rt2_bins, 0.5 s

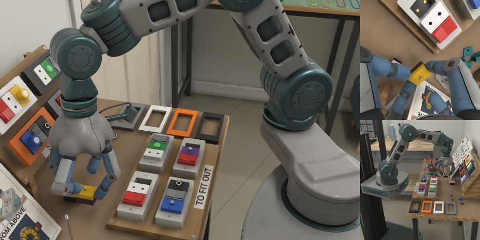R 452 232 928, -5 17 -98, -28 94 18, 48, tips 0 -33 129, 28 0 159, 0 34 127, -27 0 159. Base. Camera 37 584 1453, 41 -70 -58, -86 -51 0

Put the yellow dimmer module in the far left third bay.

0 100 83 137 128 127 129 179 128 128 128 128 128 128 128 128 128 128 128 128 128 128 128
